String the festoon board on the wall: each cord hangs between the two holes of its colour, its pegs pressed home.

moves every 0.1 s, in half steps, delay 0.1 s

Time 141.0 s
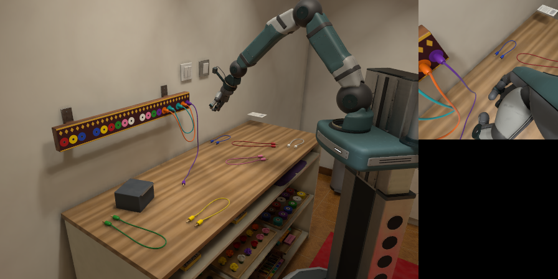C521 R503603596439574472517547587016t517525607i517569607m506544574e586496542

R503562421527442490500
R492562423527442490500
R485562422527442490500
R477560425528442492500
R470560425528442492500
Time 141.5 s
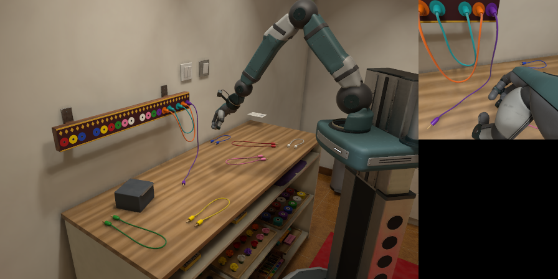C521 R504619575463587466470524593016t517525607i517569607m506544574e580499539

R462560427528442492500
R456560428528442492500
R450560434529442494500
R447562441530444496500
R441564454532444494500
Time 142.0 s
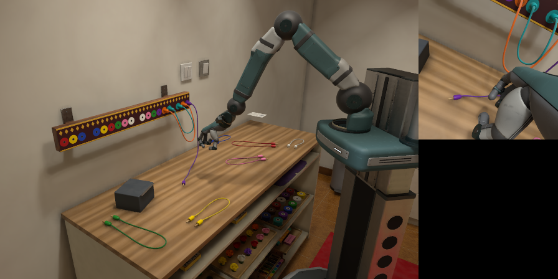C521 R495635557486596477426505567016t517525607i517569607m506544574e567508536

R434566470534444493500
R429572495535448492500
R425580520535452492500
R432586535531460493500
R447586540525470494500
